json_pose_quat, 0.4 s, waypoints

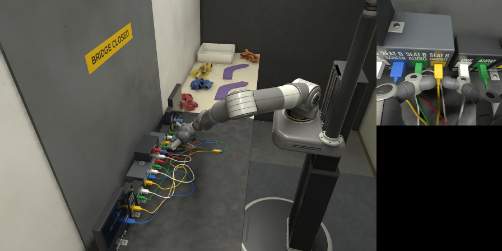R 687 40 50, 73 -4 -68, -1 -100 5, 8, tips 0 -18 158, 30 126 155, 0 14 160, -30 125 156. Camera 226 1206 1047, 24 -78 -58, -96 -27 -3
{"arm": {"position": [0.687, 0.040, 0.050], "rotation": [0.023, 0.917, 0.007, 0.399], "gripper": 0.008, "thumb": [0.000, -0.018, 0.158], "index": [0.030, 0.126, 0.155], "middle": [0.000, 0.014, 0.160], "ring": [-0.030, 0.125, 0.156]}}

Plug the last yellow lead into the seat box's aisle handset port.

{"arm": {"position": [0.701, 0.041, 0.047], "rotation": [0.026, 0.916, 0.005, 0.400], "gripper": 0.000, "thumb": [0.000, -0.002, 0.148], "middle": [0.000, -0.015, 0.140]}}
